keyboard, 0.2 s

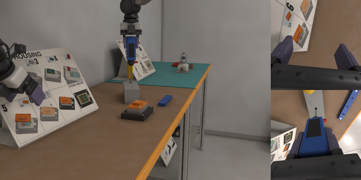R -21 82 1197, 0 100 1, 100 0 8, 42. L -318 191 713, 23 79 57, 92 0 -38, 94. Base. Camera 347, 0 24 97, 100 1 0

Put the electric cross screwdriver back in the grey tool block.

R> a1 f9 w1 x11
